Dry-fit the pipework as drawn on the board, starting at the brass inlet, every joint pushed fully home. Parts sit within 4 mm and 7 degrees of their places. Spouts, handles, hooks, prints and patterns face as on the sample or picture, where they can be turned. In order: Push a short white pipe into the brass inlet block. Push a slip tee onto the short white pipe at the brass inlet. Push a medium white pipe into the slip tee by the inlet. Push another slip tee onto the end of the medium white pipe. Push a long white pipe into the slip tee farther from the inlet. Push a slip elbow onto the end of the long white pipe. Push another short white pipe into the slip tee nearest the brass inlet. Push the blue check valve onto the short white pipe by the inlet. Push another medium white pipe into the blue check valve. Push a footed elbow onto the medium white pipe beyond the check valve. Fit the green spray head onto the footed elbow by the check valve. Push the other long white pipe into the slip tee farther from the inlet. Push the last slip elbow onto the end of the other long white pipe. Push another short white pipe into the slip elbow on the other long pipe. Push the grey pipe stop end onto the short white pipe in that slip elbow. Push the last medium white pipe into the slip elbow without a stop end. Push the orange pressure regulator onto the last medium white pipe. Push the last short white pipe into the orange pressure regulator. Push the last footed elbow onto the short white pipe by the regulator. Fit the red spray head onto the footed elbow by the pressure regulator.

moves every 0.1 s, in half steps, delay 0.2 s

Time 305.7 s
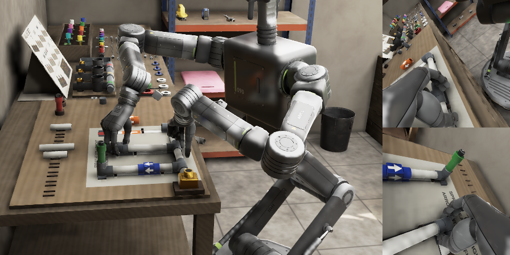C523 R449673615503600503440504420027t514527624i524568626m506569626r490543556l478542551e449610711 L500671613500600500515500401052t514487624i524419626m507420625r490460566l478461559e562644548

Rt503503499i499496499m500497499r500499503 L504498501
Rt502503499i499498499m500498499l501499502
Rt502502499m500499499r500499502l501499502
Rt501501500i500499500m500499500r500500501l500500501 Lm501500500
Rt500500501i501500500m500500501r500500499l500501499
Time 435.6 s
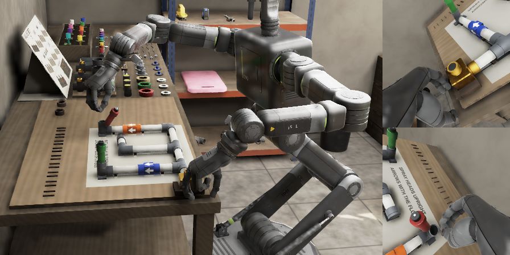C523 R429656654501600495425498433000t516546619i522554622m506554623r490543556l478542551e470608749 L511674549500600500599500515042t515482624i524425625m506425625r490460566l479461559e609622574

R503508503
Rr500500502l500500502
R501498503
R501488503
hold
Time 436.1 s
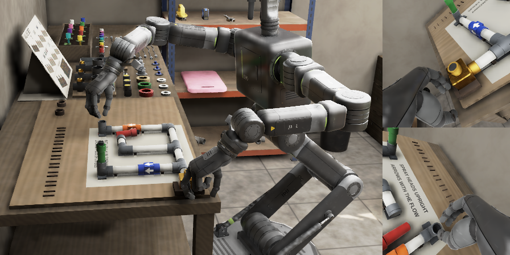C523 R429659654501600495425497433013t515533624i523561625m506561625r490540566l479539560e470610749 L511673549499600500599501515042t515482624i524425625m506425625r490460566l479461559e610622574

hold
hold
R504498501500496500500t500503500i500498500m500498500
R506498500500490500500t500506498m500498499
R513498499500480500500t502519493i499491497m500492496r500501498l500501498
R518498496500468500500t500503499i500499499m500499499r500501500l500501500
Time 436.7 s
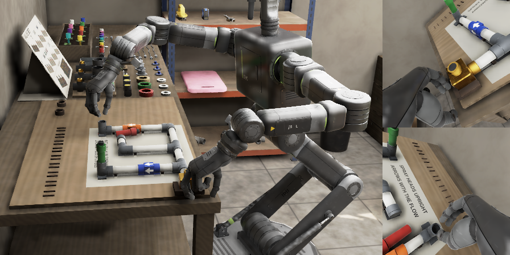C523 R429658654501600495426497433013t515533624i524560625m506561625r490540566l479539559e470609749 L511673549500600500599500515042t515482624i524425625m506425625r490460566l479461559e609622574

R526500495502456501500t501512496i499494498m500494498r500500499l500500499
R531502492502446501500t501512495i499494498m500494498r500500497l501500497
R535500492501440503500t503523488i498488495m499489495r500500497l501500497
R536502490501438503500t499489504i501504502m500504503r500500502l500500502
R538502491501438503500r500500502l500500502e500520477
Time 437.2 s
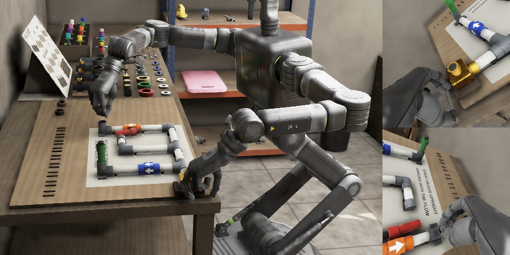C523 R435658652502600497451498413000t516546621i523555624m506554622r490540564l479539558e469613750 L511673549500600500599500515042t515482624i524425625m506425625r490460566l479461559e609622574

R538504491502438501500r500500502
R535508492501438503500i500501500r500500501l500500501
R533514491501442503500
R526526495501456503500
R518536498501470503500
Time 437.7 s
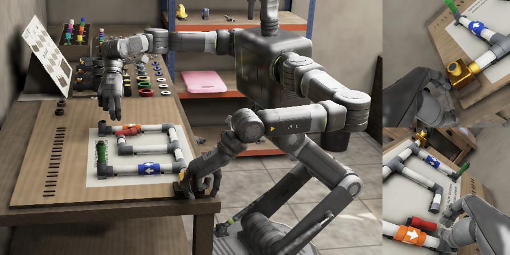C523 R444660649501600499504499400007t515536624i524558625m506558625r490540565l479539559e470619744 L511674549500600500599500515042t515482624i524425625m506425625r490460566l479461559e609622574

R508534501500484500500
R504522501
R501514503500500500500
R501512503
R501508503
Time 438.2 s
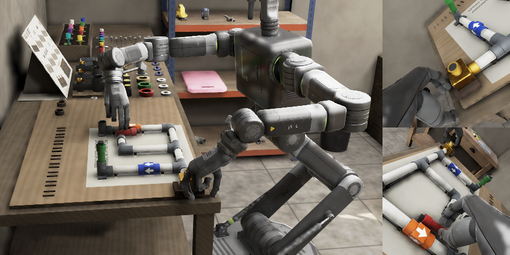C523 R447668647501600500528500404007t515535624i524558625m506558625r490540566l479539559e471625740 L511674549500600500599500515042t515482624i524425625m506425625r490460566l479461559e609622574

R501506503
R504502501
R509500499
R515500493
R522500487e503494493
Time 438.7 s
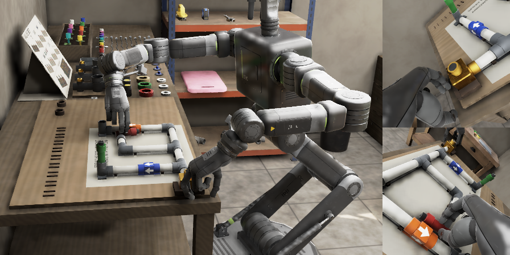C523 R448670647500600500528500404008t515535624i524558625m506558625r490540566l479539559e471627740 L511673549500600500599501515042t515482624i524425625m506425625r490460566l479461559e609622574

R527500484
R528498483t501500500i500501501
R528500483
R525500486
R519500490
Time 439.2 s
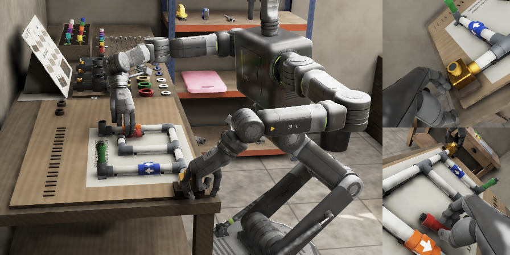C523 R453670644500600500528500404008t515535624i524558625m506558625r490540566l479539559e471626738 L511674549500600500599500515042t515482624i524425625m506425625r490460566l479461559e609622574

R510498495
R506498500
Ri499499499
R501500503t501501500
hold
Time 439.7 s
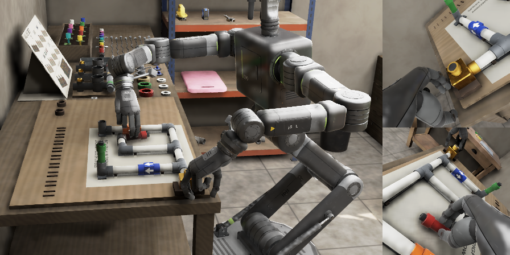C523 R457670641500600500528500404009t515535624i524559626m506558625r490540566l479539559e471626737 L511674549500600500599500515042t515482624i524425625m506425625r490460566l479461559e609622574

R501498503t501498500i500502500m500503500
R501496503499500502500t501491500i500509500m500510500
R501494503499500504500t501484499i500514500m500515500
R503490503497500509500t500484499i501513500m500513500
R507486505494500515500t499491500
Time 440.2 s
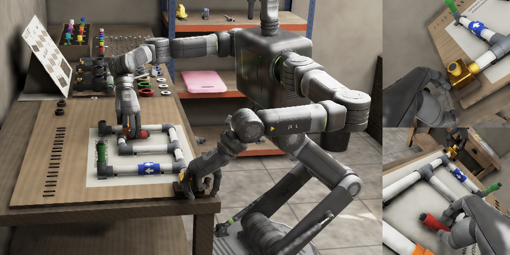C523 R457670641499600500528500404019t516530625i523564625m506564625r490540566l479539559e471626737 L511674549500600500599500515042t515482624i524425625m506425625r490460566l479461559e609622574

R509486505493502523500t499497500
R511490506491502531500i500501500e493476530
R512496507489500536500t500501500e493474531
R514498507488500538500
R516500508490500539500
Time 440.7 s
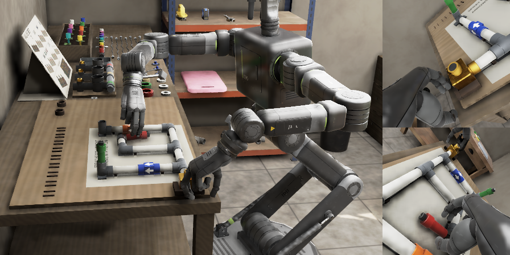C523 R458668641480598494527500404041t515518624i524574625m506574625r490540566l479539559e470622742 L511673549499600500599501515042t515482624i524425625m506425625r490460566l479461559e609622574

R514498507490500539500
R513500505489500534500
R509502505491500529500
R507500505493500519500
R505498504496500511500
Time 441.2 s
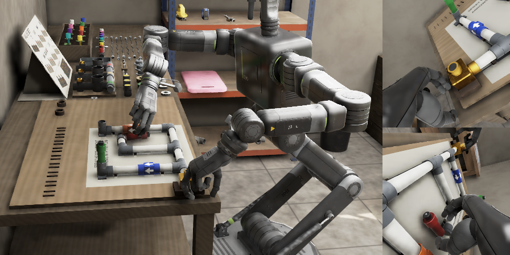C523 R460668642449585486527500404040t515519624i524574625m506574625r490540566l479539559e469618749 L511673549499600500599501515042t515482624i524425625m506425625r490460566l479461559e609623574

hold
hold
hold
R499504502501500498500m500499500
R499510502501500496500t501514498i499493499m500493498r500500499l500500499
R499518502502500494500t500502500i500498500m500498500r500500501l501500500
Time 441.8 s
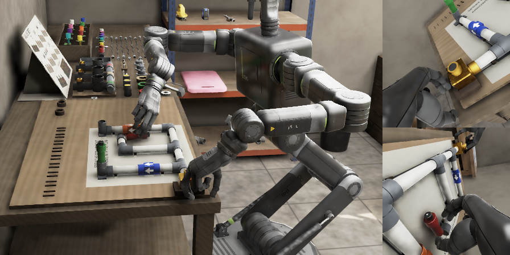C523 R460668642443581484527500404040t515519624i524574625m506574625r490540566l479539559e469619750 L511674549500600500599500515042t515482624i524425625m506425625r490460566l479461559e609623574

R501520503503500493500t501510499i500495500m500495499r499500500
R501518503503500493500t502525492i499487497m499487496r500500498l500500498
R501512503502500494500t500505500i500497500m500497500r500500499l499500500
R501506503t499490502i500504501m500504502r500500501l500500501
R501504503t499485503i500506501m501508503
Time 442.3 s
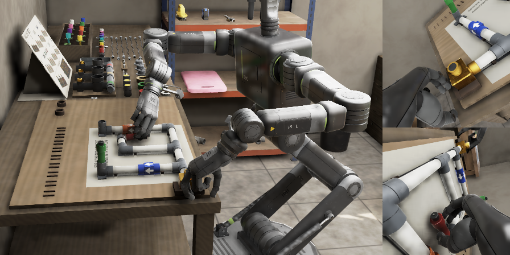C523 R460672642448584486527500404019t516533622i523567625m506566624r490540565l479539559e469621749 L511674549500600500599500515042t515482624i524425625m506425625r490460566l479461559e609623574

hold
Rt500497500i501505501m500502500
Rt501506500i501500501m500496500
Rt501508500i501497501m500494500
R501502503i501496501m500494500
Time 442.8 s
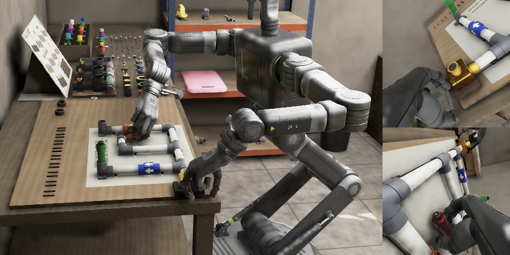C523 R460673642449585486527500404034t514521625i523569625m506572626r490540566l479539560e469621749 L511673549500600500599500515042t515482624i524425625m506425625r490460566l479461559e609623574

Rt500505500i500495500m500494500
Rt500501499i500498499m500498499
Rt501515496i499491498m500492497r500500499l500500499
Rt503531487i498483494m499485493r500500497l500500497
R500496506t506543476i497475490m499478488
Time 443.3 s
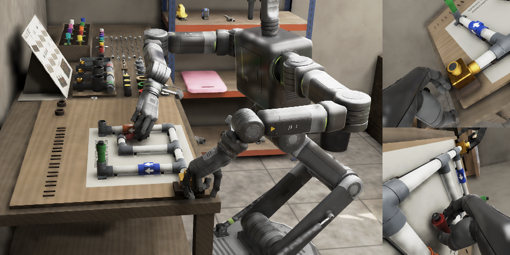C523 R460673642449585485527500404020t515530625i523565626m506564626r490540566l479539560e469621749 L511674549500600500599500515042t515482624i524425625m506425625r490460566l479461559e609623574

R500486506t506546471i497472487m498476486r500500497l501500497
R499462504500500500500t505542475i497474488m501478488r500500497l501501498e501472496
R497440501501502496500t503535481i497476490m504482491l501501498e503458499
R488436504504512484500t502529486i500481493m501486493r500500497l500500498
R478448507506524472500t500522491i503484495m501489495l500500498
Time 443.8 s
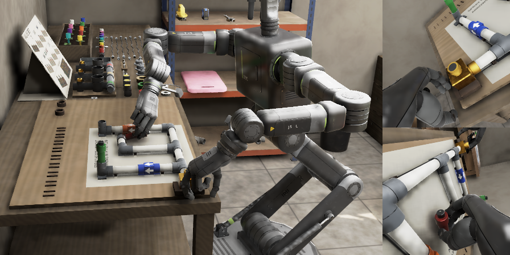C523 R460670642449585486527500404013t517535623i521564625m505561624r490540562l479540556e469619749 L511674549500600500599500515042t515482624i524425625m506425625r490460566l479461559e609623574

R469460508506532462500t499519492i503485495m503491496r500501497l500500498
R467472509505536457500t498516494i500488496m500492497r500501497l500501498
R462480511502538456500l500501498
R463484514499538457500t502517494i498489496r500501498
R463486514495536456500t502513496i499491497m500493497l500501499
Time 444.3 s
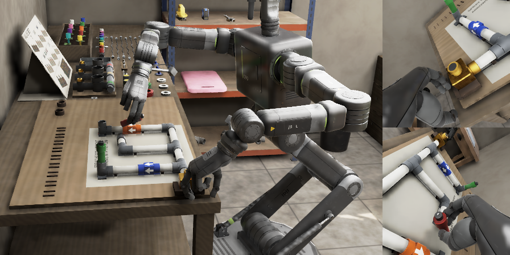C523 R455659644471596498506500400014t514534623i524563625m506562625r490541558l479540553e470613747 L511674549500600500599500515042t515482624i524425625m506425625r490460566l479461559e609622574

R463488514493536457500t503516495i499490497m500492497r500501499l500501499
R462490516490538458500t503518494i498489496m500491496r499501499
R461488518488538459500t503519493r499502499e498512510
R463490518484538458500e496514516
R463490518481536459500t504519494r500501500
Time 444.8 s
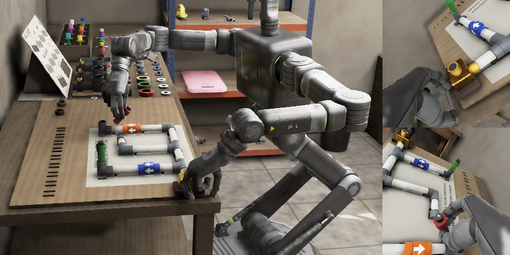C523 R446656647510599497473500404014t514533623i524562625m507562625r490542556l478542551e469617746 L511674549500600500599500515042t515482624i524425625m506425625r490460566l479461559e609622574

R464492521479536460500t504520493i499489496
R465490519475538463500i499488496m499490496
R466492522473538464500
R469492520472536466500i498489496m499491496
R470492519471536470500t504519493
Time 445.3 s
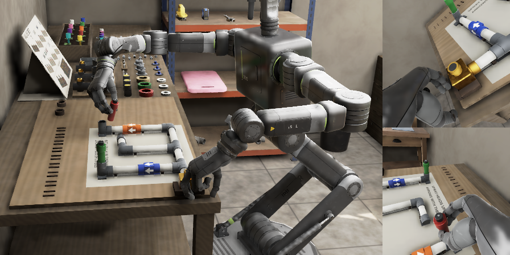C523 R438653650540587472442500418014t514533624i524562625m507562625r490543556l478542551e469622753 L511673549500600500599500515042t515482624i524425625m506425625r490460566l479461559e609623574

R472494517470534472500
R477500517472530477500
R482506515477522483500e506524530
R492510510486512491500e504516517
R499512504
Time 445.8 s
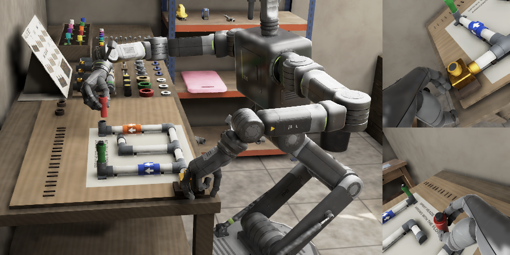C523 R430652653547564438420500440014t515533624i524563625m506562624r490543556l478542551e469631764 L511673549500600500599500515042t515482624i524425625m506425625r490460566l479461559e610623574

R502510501
hold
hold
hold
R500498504507496505500
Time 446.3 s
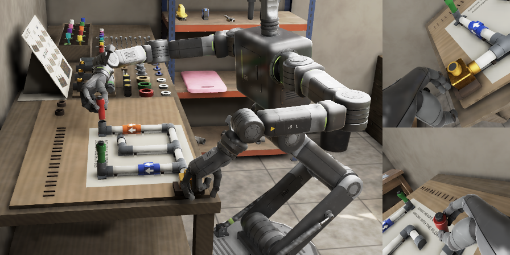C523 R429654653546558432417500444014t515533624i524563625m506562624r490543556l478542551e470634766 L511674549500600500599500515042t515482624i524425625m506425625r490460566l479461559e609622574

R501500503514490509500
R502500501519486513500
R504502501520484514500
R501502503517486511500t505519493i498488496m500492497
R501500503512490507500
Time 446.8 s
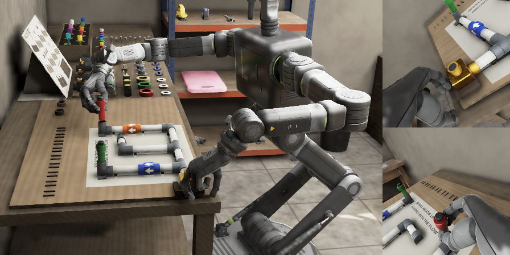C523 R429655654546567442421501438014t515533624i524563625m506562624r490543556l478542551e469632763 L511674549500600500599500515042t515482624i524425625m506425625r490460566l479461559e609622574

hold
R501496503501498503500
hold
Rt502518494m499493497
hold
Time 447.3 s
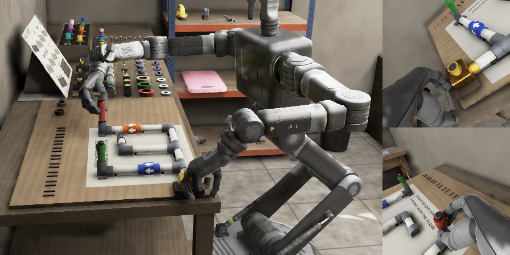C523 R429656654546574450425502434014t517533624i524563625m507561625r490543556l478542551e469629760 L511674549500600500599500515042t515482624i524425625m506425625r490460566l479461559e609622574

R501498503497500501500
R501500503495500502500i498488496
R501500503495500502500
R501498503495500502500
R501502503
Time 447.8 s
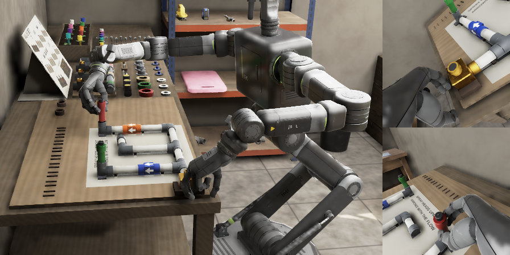C523 R429656654545573449425500433014t516533624i524563625m506561624r490543556l478542551e469630760 L511674549500600500599500515042t515482624i524425625m506425625r490460566l479461559e609622574

R500506504
R501508503
R501506503
R501508503
R501512503t503521492i498487495m500492497
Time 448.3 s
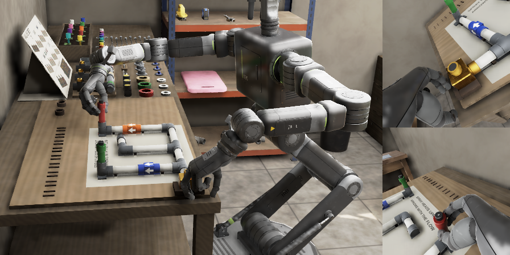C523 R429657654545572447425498433014t516533624i524563625m506561624r490543556l478542551e469631761 L511673549500600500599500515042t515482624i524425625m506425625r490460566l479461559e609622574

R501512503t503524490i497485494m500491496
Rt503528488i497483493m499489495
R501504503t502529487i497481493m499488495
R503500503t503531486i497479492m499486494
hold
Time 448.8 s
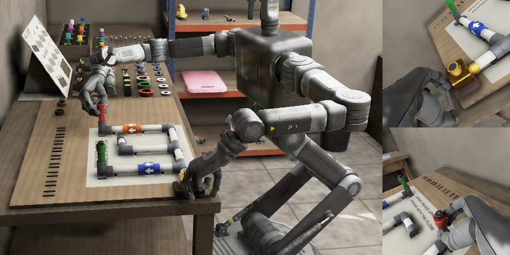C523 R429658654545572447425498434014t517534623i523563625m506561624r490543556l478542551e469632761 L511674549500600500599500515042t515482624i524425625m506425625r490460566l479461559e609622574

Rt502529487i497480492m500487494
Rt502526489i498481493m500488495
Rt501524490i498483493m500489495
Rt501518494i498487496m500492497
R502500501t500506498i499496499m500497499
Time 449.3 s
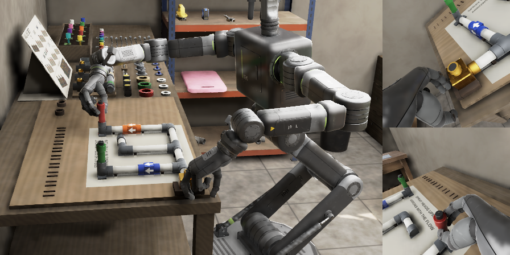C523 R429658654545572447425498434013t517534623i524563625m506561625r490543556l478542551e469632761 L511674549500600500599500515042t515482624i524425625m506425625r490460566l479461559e609622574

R502498501t500499500i499501500m500501500
Ri499501500m500502500
Rt500499500i499502500m500503500
R501498503t500498500i500502500m500503500
Rt500494500i500506500m500506500r500499501l500499501
R501496503503500503500t499487500i501509500m500510500r500500503l500500503
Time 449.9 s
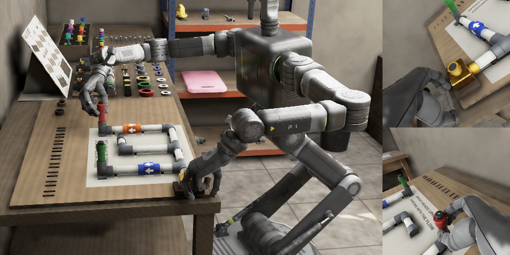C523 R429658654545572448425498433019t517531624i523566626m506564625r490543556l478542551e469632761 L511674549500600500599500515042t515482624i524425625m506425625r490460566l479461559e609622574

R501492503508500507500t499490501i501507500r500499505l500499504
R503484499513500511500r500497505l501498506
R505480498520500516500r500498505e496454488
R506476496526500522500t499500500r500500503l500499502e497442484
R506474496531500526500t499500500r500501503l500500502e500438477
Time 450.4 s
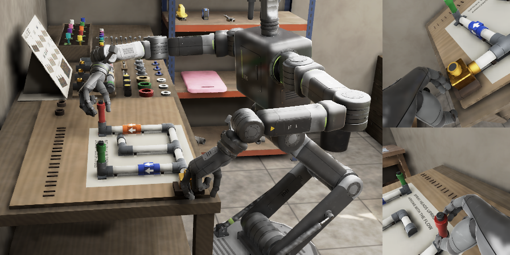C523 R429656654541578453425499433040t516520625i524575626m506574625r490541561l478540556e469629760 L511673549500600500599500515042t515482624i524425625m506425625r490460566l479461559e609622574

R507470494532500529500r500500502e503438469
R508470495533500532500e506440468
R508472495534498530500r500499501e508440460
R506474496533498527500
R504476495529500526500l501499501
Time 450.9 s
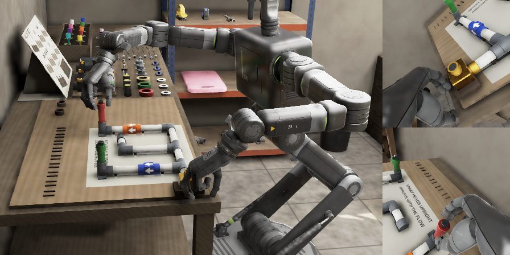C523 R429651653519596477426499433040t515519625i524575626m506574625r490541565l478540559e469613754 L511674549500600500599500515042t515482624i524425625m506425625r490460566l479461559e609622574

R505482498524500522500
R504486500516500514500
R504490501510500508500
R501496503505500504500
hold
